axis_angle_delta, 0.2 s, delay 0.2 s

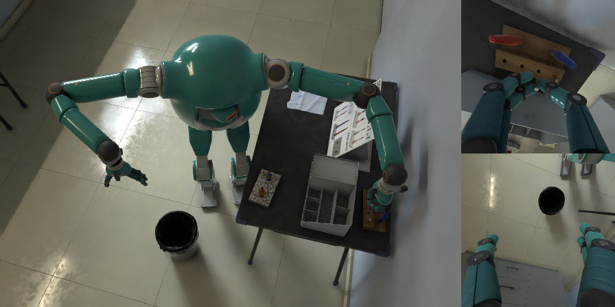R 335 -381 831, 0 0 -100, 0 100 0, 126, tips 0 -75 146, 12 74 147, -12 74 147. L 525 546 826, 0 -1 -100, 100 -2 0, 3, tips 0 7 145, 12 -16 147, -12 -10 147. Base. Camera 1070 -5 2178, -52 3 -85, 9 100 -2

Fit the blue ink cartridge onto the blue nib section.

right position: 0.0 0.0 0.0
left position: -2.6 -4.9 6.7; rotation: -0.30 0.94 0.18 0.1; gripper: 0.0; thumb: 0.0 -0.4 -0.2; index: 0.0 -0.1 -0.1; middle: 0.0 0.5 -0.2
base: 0.0 0.0 0.0
